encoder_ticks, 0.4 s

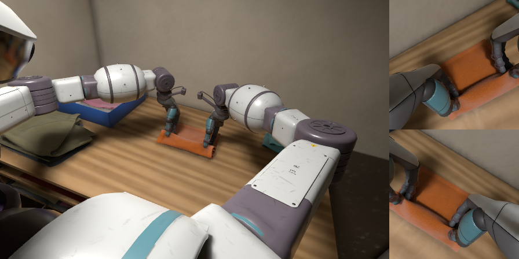R joints 102 26 -98 71 89 -71 45, 796 -67 42, -53 8 -85, 85 6 -52, 11, tips 22 41 153, 30 71 156, 6 73 154. L joints 90 31 -77 74 74 -82 45, 794 116 43, -51 -11 -85, -86 -1 52, 10, tips 21 -41 153, 29 -71 156, 6 -72 154. Torso joints 517. Base. Camera 19 -249 683, 77 24 -58, 36 -93 9
3206,2349,938,2857,3056,1240,2556,11,22,41,153,30,71,156,6,73,154,3071,2399,1172,2889,2891,1119,2565,10,21,-41,153,29,-71,156,6,-72,154,517,0,0,2048

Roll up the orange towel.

3221,2376,911,2930,2977,1313,2603,29,21,33,154,30,83,154,5,83,154,3065,2426,1166,2957,2820,1174,2595,29,21,-33,153,29,-83,154,5,-82,154,517,0,0,2048
